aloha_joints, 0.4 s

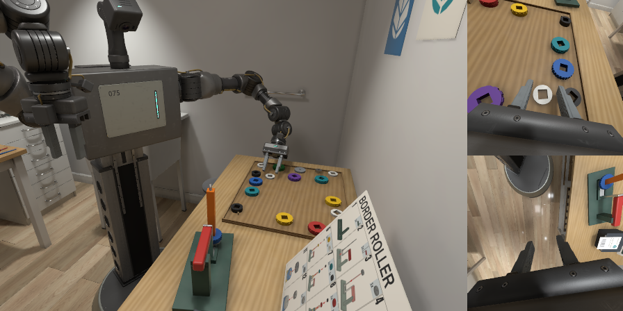R joints 150 40 -118 135 -67 40 -130, 360 -260 1153, 0 0 -100, 74 67 0, 45. L joints 93 95 -123 105 -34 32 -143, 362 470 867, 28 -68 -68, -92 -39 0, 48. Torso joints 726. Camera 992 -359 1377, -66 63 -40, 69 73 1
[1.628, 1.650, -2.155, 1.830, -0.593, 0.562, -2.493, 0.43, 2.611, 0.693, -2.057, 2.365, -1.169, 0.701, -2.261, 0.41, 0.726]

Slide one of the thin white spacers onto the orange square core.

[1.612, 1.638, -2.174, 1.816, -0.560, 0.564, -2.497, 0.43, 2.611, 0.692, -2.057, 2.364, -1.169, 0.701, -2.262, 0.41, 0.726]
